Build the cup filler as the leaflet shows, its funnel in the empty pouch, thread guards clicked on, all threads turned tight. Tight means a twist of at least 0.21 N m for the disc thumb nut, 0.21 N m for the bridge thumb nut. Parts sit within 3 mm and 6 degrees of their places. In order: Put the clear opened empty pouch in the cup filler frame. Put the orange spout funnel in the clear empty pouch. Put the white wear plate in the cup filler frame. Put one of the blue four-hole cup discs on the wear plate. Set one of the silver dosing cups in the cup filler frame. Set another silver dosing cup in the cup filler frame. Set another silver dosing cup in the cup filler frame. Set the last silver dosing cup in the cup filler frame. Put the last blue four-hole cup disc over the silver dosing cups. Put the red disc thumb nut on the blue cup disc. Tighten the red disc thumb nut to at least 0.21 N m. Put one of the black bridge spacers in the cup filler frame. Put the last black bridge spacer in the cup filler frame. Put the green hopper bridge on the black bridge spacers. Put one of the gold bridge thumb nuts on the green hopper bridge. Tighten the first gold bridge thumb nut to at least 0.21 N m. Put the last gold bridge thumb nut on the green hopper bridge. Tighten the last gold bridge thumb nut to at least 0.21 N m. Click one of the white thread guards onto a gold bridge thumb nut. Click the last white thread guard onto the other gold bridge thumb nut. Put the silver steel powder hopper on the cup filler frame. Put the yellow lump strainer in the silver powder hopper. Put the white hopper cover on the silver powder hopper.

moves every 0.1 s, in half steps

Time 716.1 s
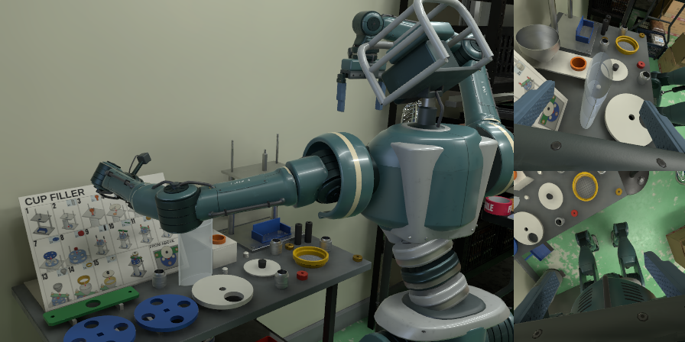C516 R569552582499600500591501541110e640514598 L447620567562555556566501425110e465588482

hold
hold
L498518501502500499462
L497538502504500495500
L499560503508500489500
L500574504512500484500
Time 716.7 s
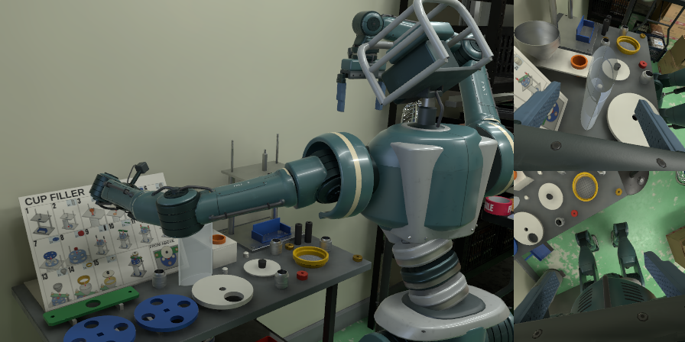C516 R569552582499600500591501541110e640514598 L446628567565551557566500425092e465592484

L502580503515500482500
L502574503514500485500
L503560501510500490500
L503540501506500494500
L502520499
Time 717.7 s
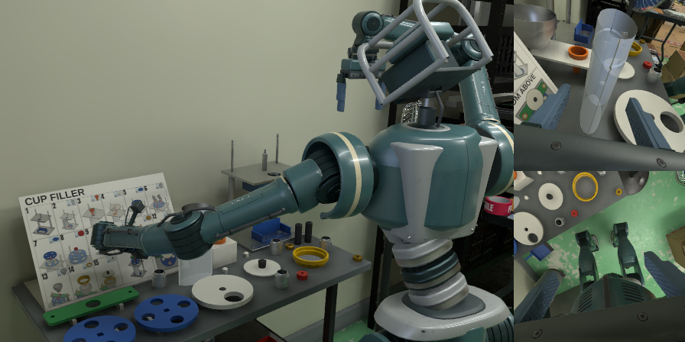C516 R569552582499600500591501541110e640514598 L449648569570536562566501425072e468606492

L535522526
L539522533e503506498
L536518530
L525512525
L520510519
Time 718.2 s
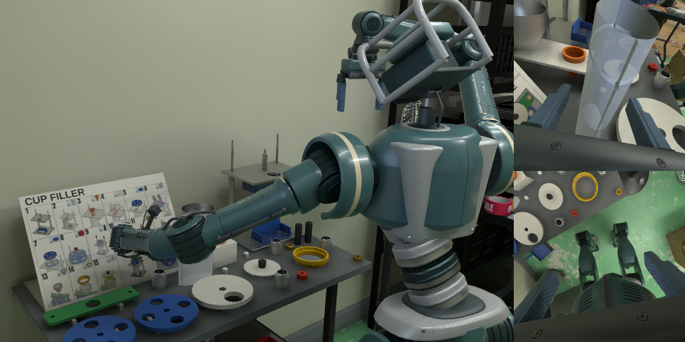C516 R569552582499600500591501541110e640514598 L458652577570536562566500425072e469608492

L518510515
L511506508
L504502503
hold
L500500500500500500497
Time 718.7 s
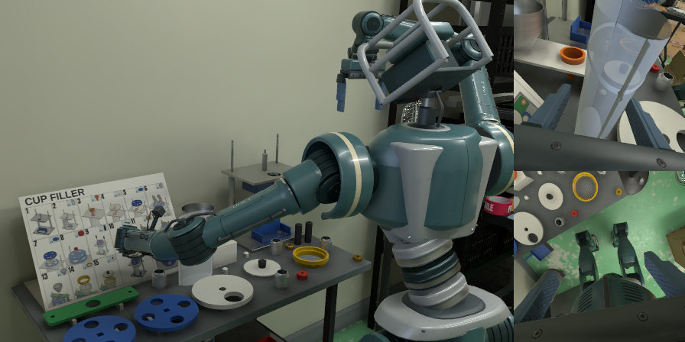C516 R569552582499600500591501541110e640514598 L459654578570537562566500425072e470609492

L500500500
L500498500500500500497
hold
L500500500500500500497
hold
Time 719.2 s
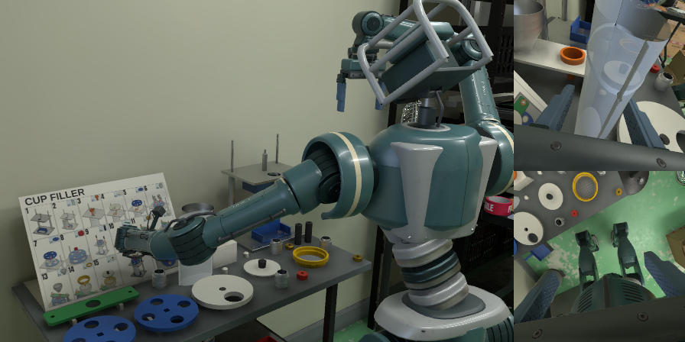C516 R569552582499600500591501541110e640514598 L460653578570537562566500425063e470609492

L500500500500500500497
hold
L500500500500500500497
hold
L500500500500500500497
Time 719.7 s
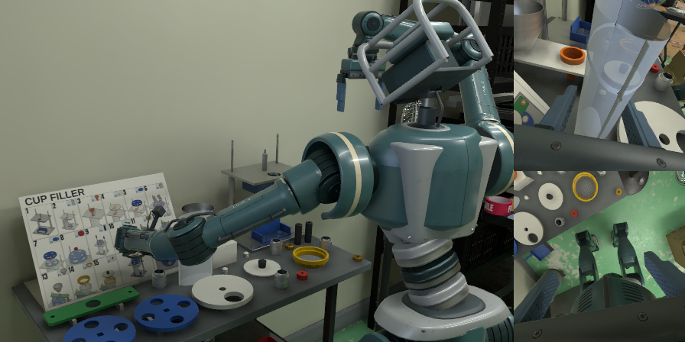C516 R569552582499600500591501541110e640514598 L460653578570537562566500425054e470609492

hold
L500500500500500500497
hold
L500500500500500500497
hold
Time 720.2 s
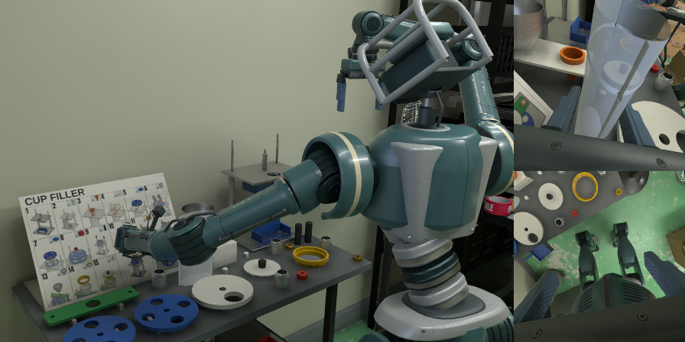C516 R569552582499600500591501541110e640514598 L460653578570537562566500425048e470609492

L500500500500500500497
hold
L500500500500500500497
hold
hold
hold
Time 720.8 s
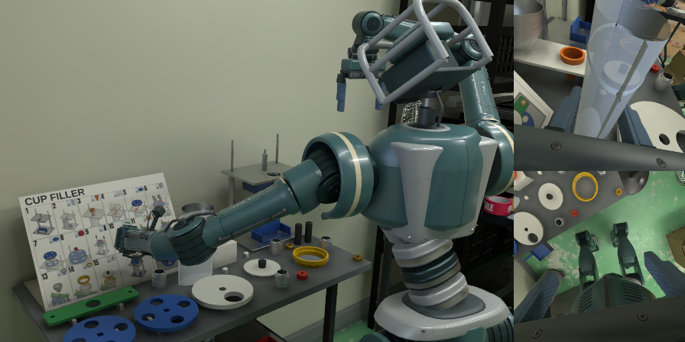C516 R569552582499600500591501541110e640514598 L460653578570537562566500425044e470609492

L500482500
L500464500
L500448500
L504440500
L513436499
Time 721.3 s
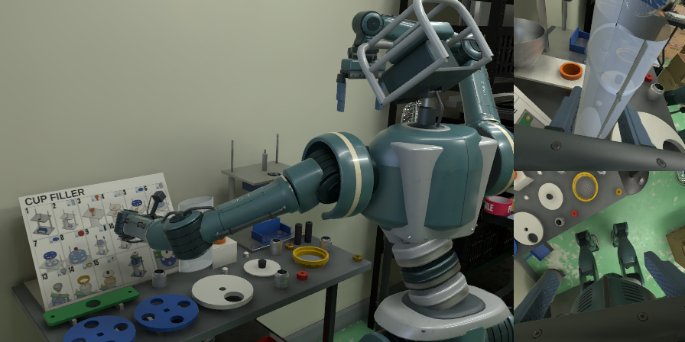C516 R569552582499600500591501541110e640514598 L460641578569537562566500425044e468604488

L522438502501500502500
L528440505e491456473
L536442507
L544450512503500501500
L548458516
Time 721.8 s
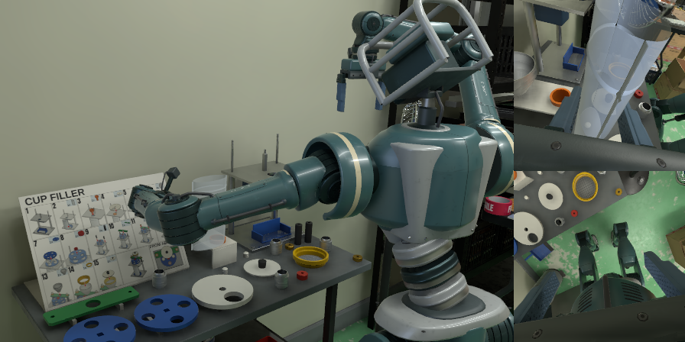C516 R569552582499600500591501541110e640514598 L470626581569537562566503425044e466594481

L553464521501500502500
L554472527502500503500
L555480533
L556488538504502503500
L553496541504502503500
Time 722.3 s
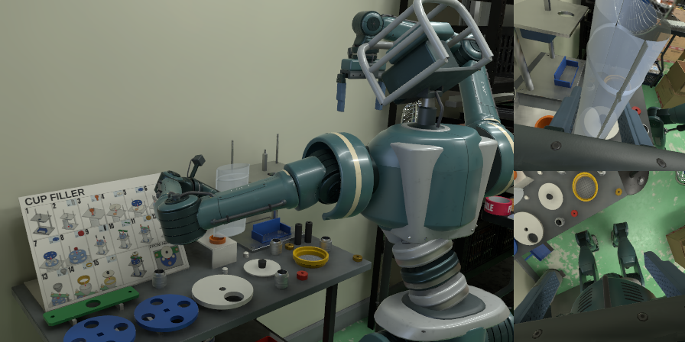C516 R569552582499600500591500541110e640514598 L485620589568537563566506425044e466594482

L551502545503500505500
L548506549503500505500e501528534
L545510551505500504500e502530540
L538516552505500504500e505534545
L537522553505500504500e507536549
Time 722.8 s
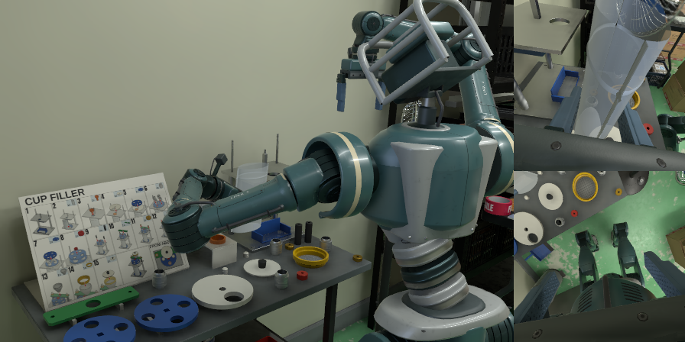C516 R569552582499600500591500541110e640514598 L497623603567538564565511425044e467603492

L535524554505500504500
L531524556505500504500
L529524555505502504500
L530528557505502504500
L530530557507500505500
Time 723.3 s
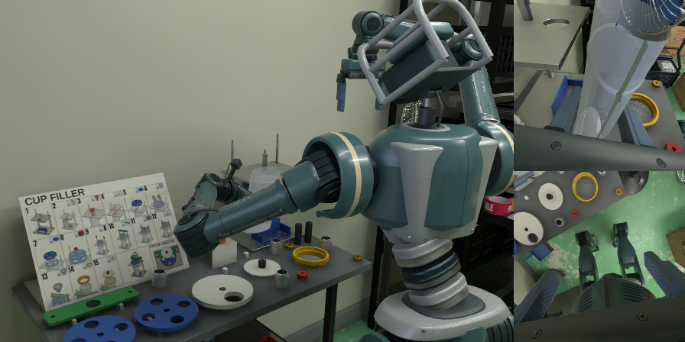C516 R569552582499600500591501541110e640514598 L506631619567538564563517425044e470612507

L527530556507500505500
L528528553505500504500
L530528554505500504500
L534528552505500502500e523518549
L536528548505500502500
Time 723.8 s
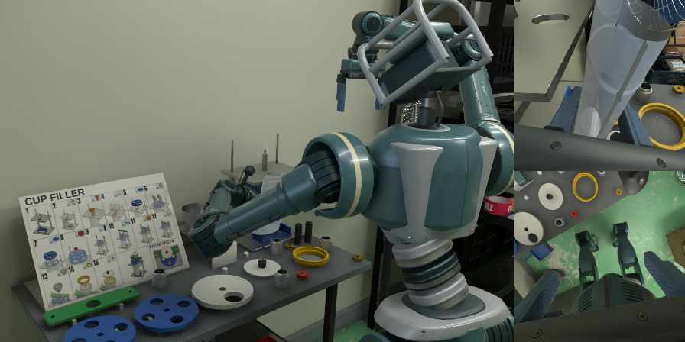C516 R569552582499600500591501541110e640514598 L515639633566536566562523425044e477619521

L542524545504500503500
L548522540504500503500
L542514529504500503500
L533508518
L518504508
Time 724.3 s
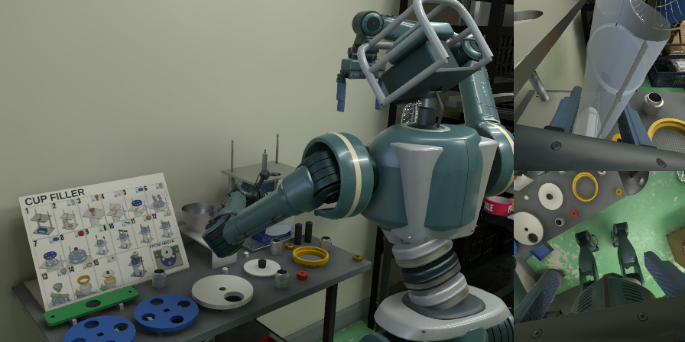C516 R569552582499600500591501541110e640514598 L526643642565536567562526426044e483622530

hold
L502500499
hold
hold
hold
L495508503498500497500
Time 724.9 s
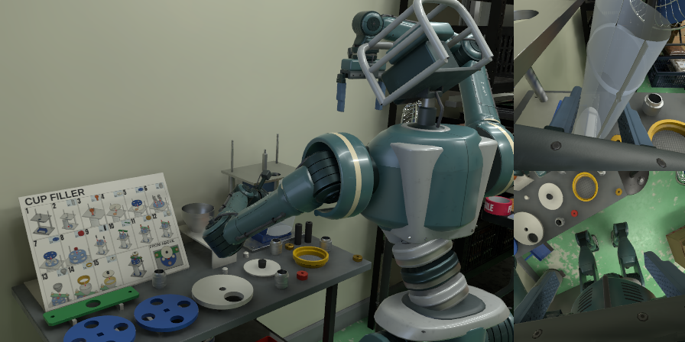C516 R569552582499600500591501541110e640514598 L526643642565536567562526426044e484623530

L491516508494500494500
L488520511491500492500
L482520517488500491500
L478514522487500489500
L476506527487498489500
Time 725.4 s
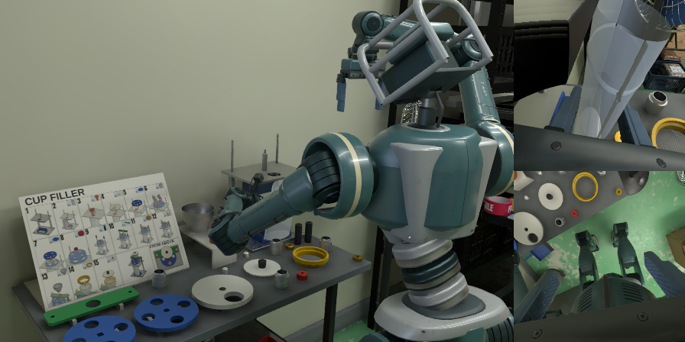C516 R569552582499600500591501541110e640514598 L522648645568536563563514424044e487623535

L476500530488498491500
L477500529488500491500
L478502526491500492500
L479504523493500495500
L486510515496500497500
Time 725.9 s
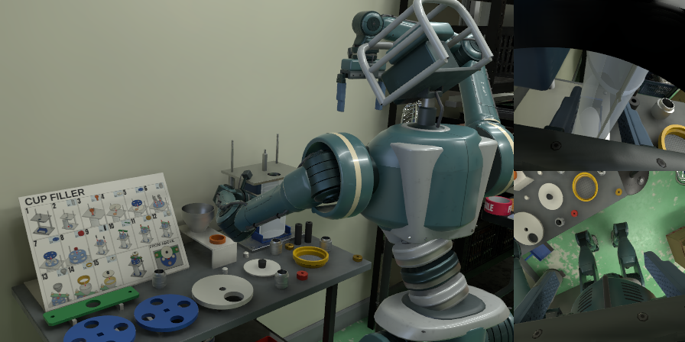C516 R569552582499600500591501541110e640514598 L516648652571536560564501423044e491618546

L495516507
L498514501
hold
L500500500
hold
L500500500500500500528
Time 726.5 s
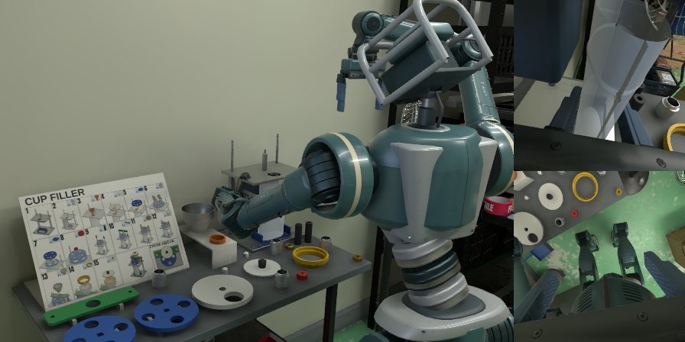C516 R569552582499600500591501541110e640514598 L515651653571536560564500423044e493618548

hold
hold
hold
hold
hold
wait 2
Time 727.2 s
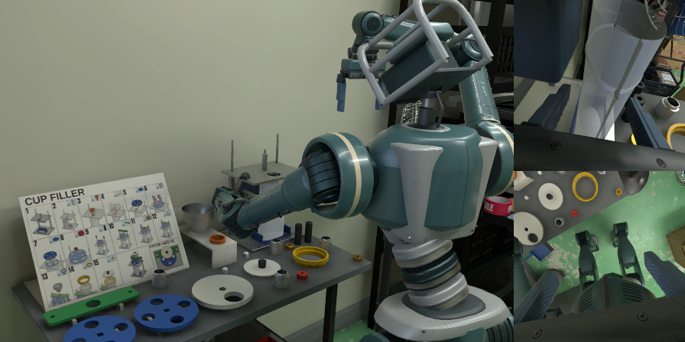C516 R569552582499600500591501541110e640514598 L515651653571536560564500423072e493618548

L484492488
L470484476e472494475
L457480465e464492465
L451478459500500500497e461492460
L453482458497502502500e466492464
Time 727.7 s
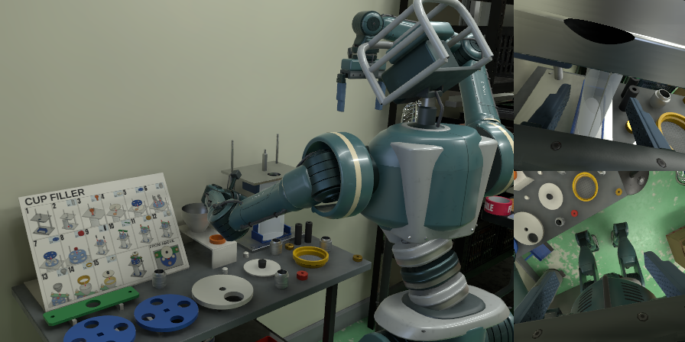C516 R569552582499600500591501541110e640514598 L506646646571536560564501423072e486617541

L457490460493504508500e470486471
L458502457486508520500
L456512451476512532500
L454518448467516544497
L452520444463518553500
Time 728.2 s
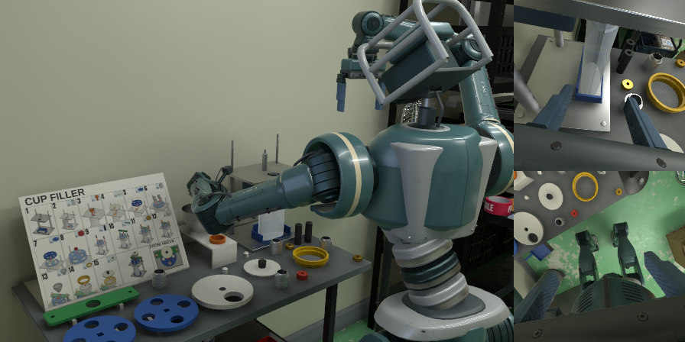C516 R569552582499600500591501541110e640514598 L494647634565561546557501418066e477609536

L451516445465520556500
L452514447466520558500
L451512450469518559500
L450510448472518560500e487456505
L451508450477518552500
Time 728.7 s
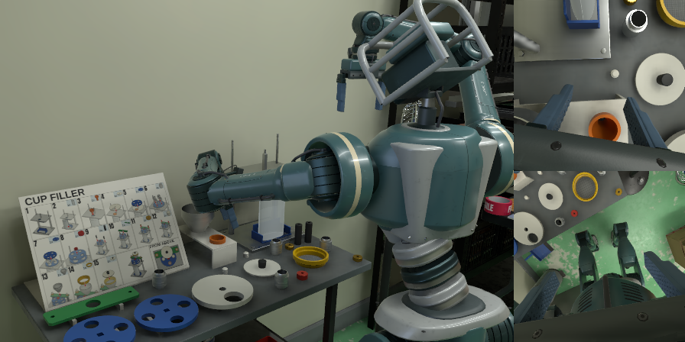C516 R569552582499600500591501541110e640514598 L481651619525596512541501409066e473596537

L456504454482514545500
L466504464487510530500
L475504473492506518500
L487502485
hold
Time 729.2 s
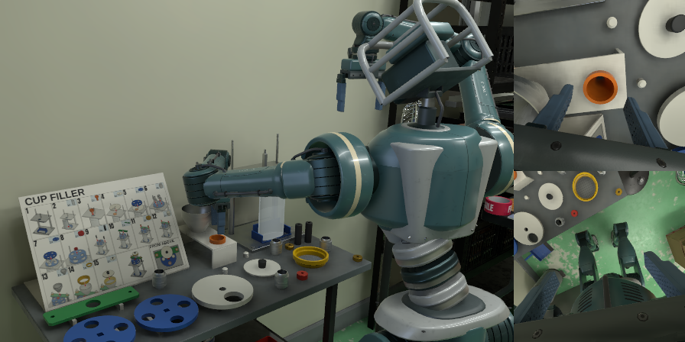C516 R569552582499600500591501541110e640514598 L473652610500600501533501406066e470593535

L500500500500500500500
hold
L501502502
L502512499
L501524497
L499530498
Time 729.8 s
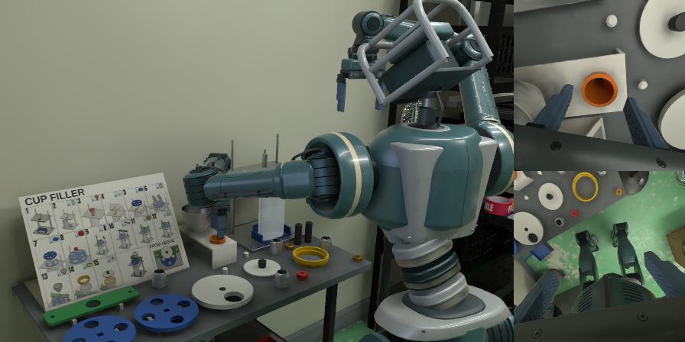C516 R569552582499600500591501541110e640514598 L473655610500600501533501406066e471594535

L501530502
L501528502
L500522500
hold
hold
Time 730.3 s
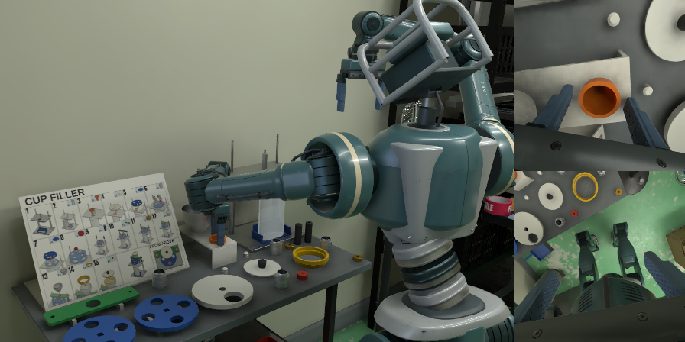C516 R569552582499600500591501541110e640514598 L473661610500600501533501406066e471597535

L500500500499500503460
L500500500498500501460
L500500500500500500460
L500500500500500500460
L500500500500500500490
L500500500500500500490
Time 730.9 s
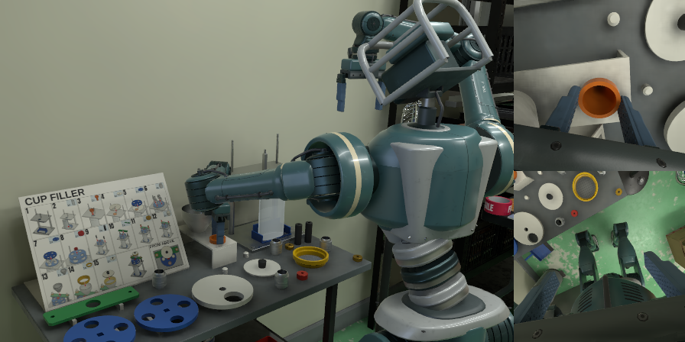C516 R569552582499600500591501541110e640514598 L473661610499600500533500406049e472597535

L500500500500500500490
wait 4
L500482500
L500464500
L500454500
L500452500
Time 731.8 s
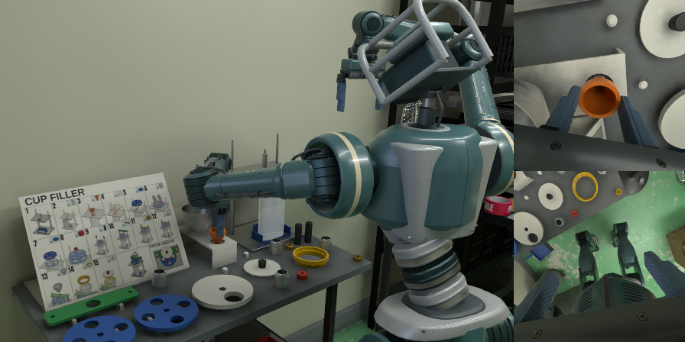C516 R569552582499600500591501541110e640514598 L473653610499600500533501406049e471594535

L500450500
L499448498
L490444490500502500500
L480438481500506500500e486468483
L470428467500510500500e481462470
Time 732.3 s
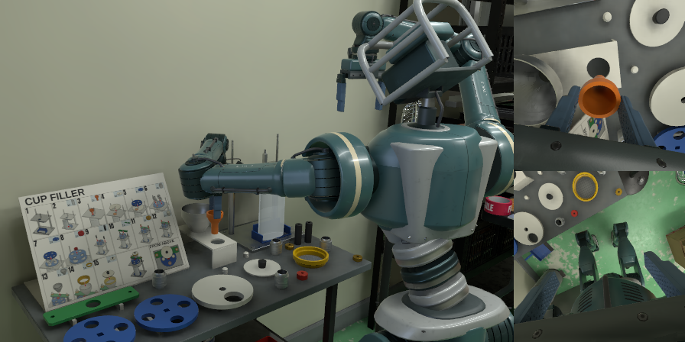C516 R569552582499600500591501541110e640514598 L470637607499600500530501405049e468588532

L458416455500516500500
L454410448500520500500
L452408444497524499500
L454408443497524499500
L456408442500522500500
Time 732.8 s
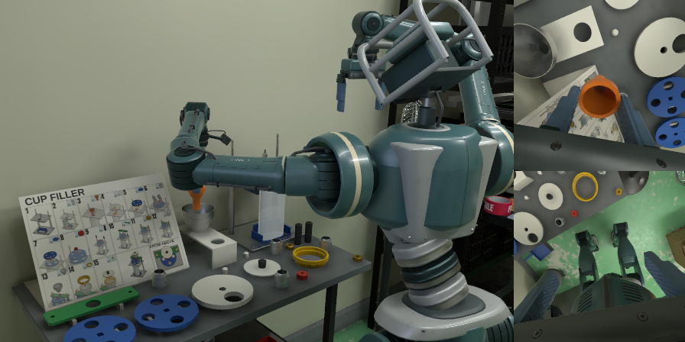C516 R569552582499600500591501541110e640514598 L457612592500600501510501401049e463578521

L461416446500520500500
L466428452498514501500e496466472
L476446465498508501500e497462479
L485464478500504500500e499470482
L492482491500502500500e500484488
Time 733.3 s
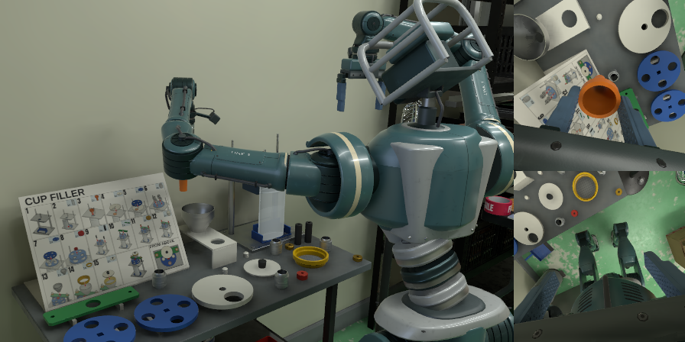C516 R569552582499600500591501541110e640514598 L451597582500600501500501400049e462569513

hold
L500500500
hold
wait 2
B500500497
B500500488
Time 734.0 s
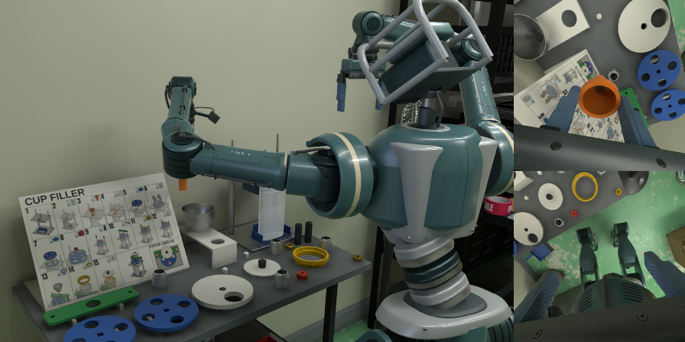C516 R569552582499600500591500540110e640514597 L451597583500600501499501400049e462569513

B500500475
B500499461
B500499450
B501499440
B501499433
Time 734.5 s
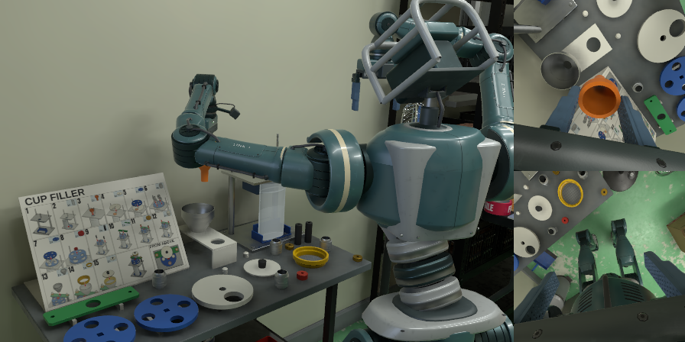C516 R582552586499600500597501524110e653514590 L466597608500600500482500402049e464569534

B501499428
L500500500 B500499426
B500499425
B501499428
B501499434
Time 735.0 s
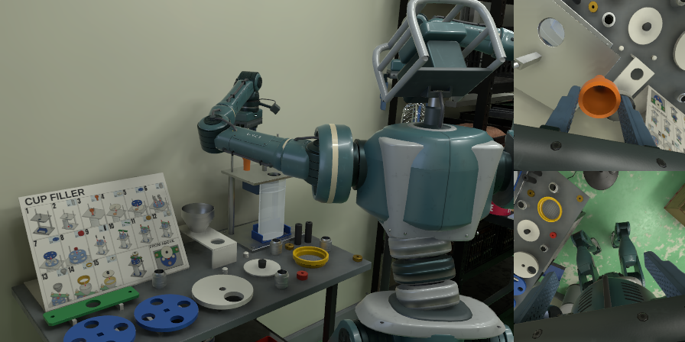C516 R603552588499600500600501496110e672514572 L497597641500600500455500410049e475569570

B501499441
B500500451
B500500463
B500500476
B501500489
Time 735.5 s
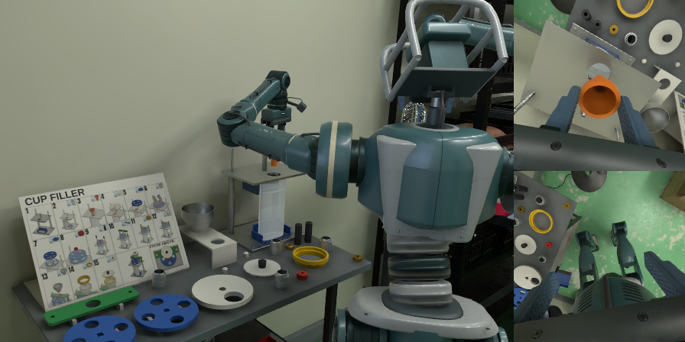C516 R613552586499600501598501481110e681514558 L517597654500600501443500418049e486569590

hold
hold
hold
hold
hold
L500512500
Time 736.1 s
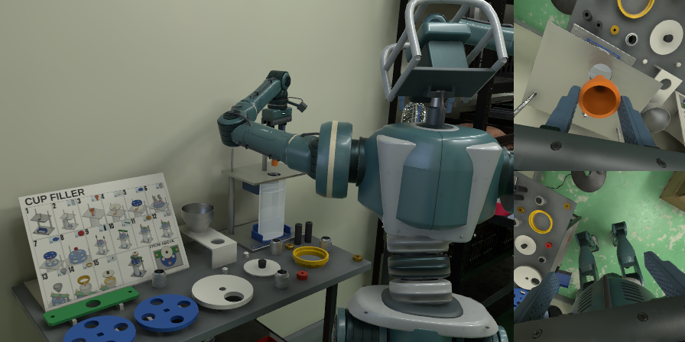C516 R613552587500600501598501481110e681514558 L516597654500600501443500418049e486569591

L501522497
L501528497
L501534497
L499550498
L498562501
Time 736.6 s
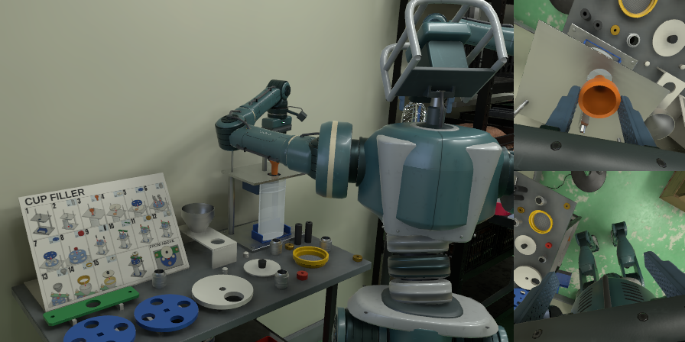C516 R613552587500600501598501481110e681514558 L517606654500600501443500418049e484572589

L500558500
L500544500
L500532500
L500526500
L500514500
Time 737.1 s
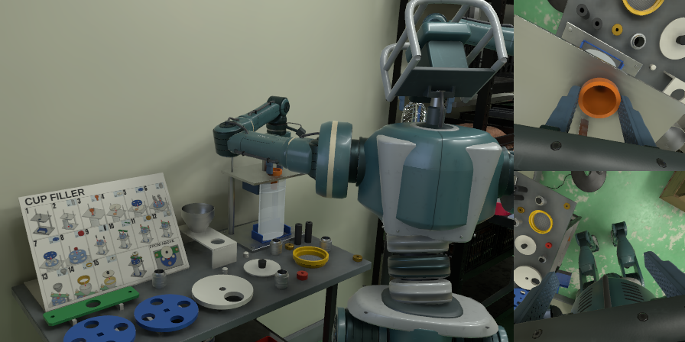C516 R613552587500600501598501481110e681514558 L516617654500600501443500418049e483576588

hold
hold
L500502500500500500513
hold
hold
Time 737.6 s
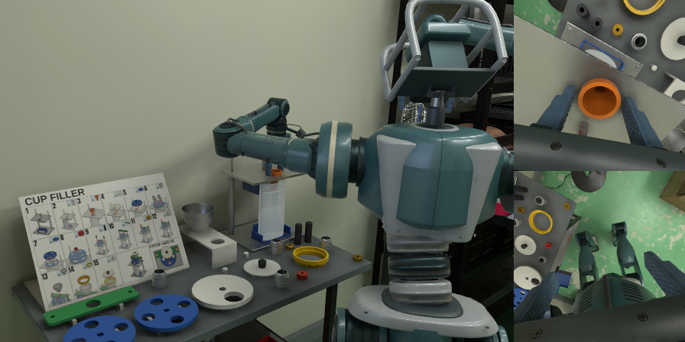C516 R613552587500600501598501481110e681514558 L516618654500600501443500418062e483576588

hold
hold
hold
L499482498
L498464492500500500540
L495462466500498500540
